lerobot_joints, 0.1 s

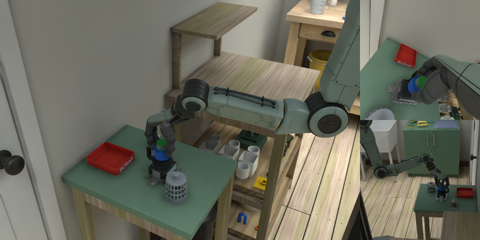R joints -8 2 100 -25 -75 43, 581 -1 102, -1 0 -100, 82 -57 -1, 42, tips 20 24 149, 31 85 150, 7 85 150, -13 50 70. Torso joints 826. Camera 328 860 772, 19 -82 -53, -97 -23 1
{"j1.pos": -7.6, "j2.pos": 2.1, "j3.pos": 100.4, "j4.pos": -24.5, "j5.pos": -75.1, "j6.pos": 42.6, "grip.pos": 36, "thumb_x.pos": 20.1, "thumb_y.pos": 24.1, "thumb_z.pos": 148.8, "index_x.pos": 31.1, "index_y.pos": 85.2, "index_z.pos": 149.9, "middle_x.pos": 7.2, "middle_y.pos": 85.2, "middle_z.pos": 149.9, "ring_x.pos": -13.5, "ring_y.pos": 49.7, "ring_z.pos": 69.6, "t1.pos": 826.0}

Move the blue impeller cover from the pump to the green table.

{"j1.pos": -3.3, "j2.pos": 0.1, "j3.pos": 102.7, "j4.pos": -14.6, "j5.pos": -68.7, "j6.pos": 24.5, "grip.pos": 24, "thumb_x.pos": 21.9, "thumb_y.pos": 49.6, "thumb_z.pos": 143.0, "index_x.pos": 29.1, "index_y.pos": 71.7, "index_z.pos": 146.9, "middle_x.pos": 7.1, "middle_y.pos": 71.0, "middle_z.pos": 145.1, "ring_x.pos": -13.5, "ring_y.pos": 50.5, "ring_z.pos": 67.6, "t1.pos": 826.1}
